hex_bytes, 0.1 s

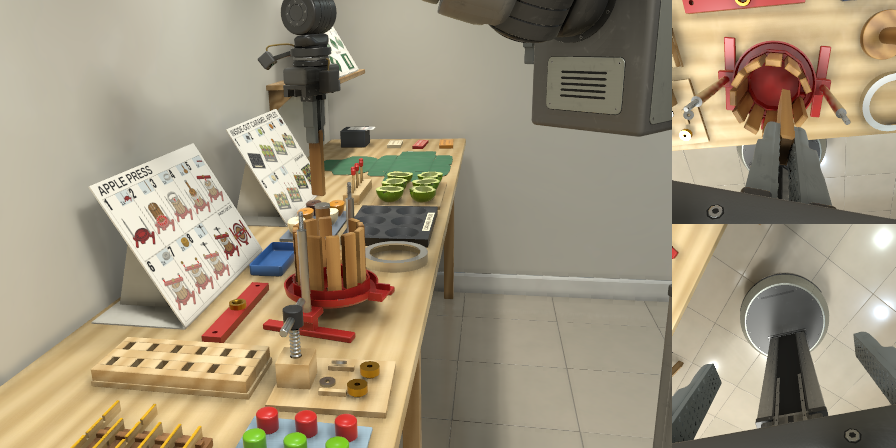R 390 69 1213, 0 100 0, 83 0 56, 110. L -46 184 1148, 0 100 0, 52 0 85, 9. Base. Camera 511, -1 29 96, 100 5 0

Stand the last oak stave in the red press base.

8008008008008008000007BD8878C87FC7FD790FFF800800800
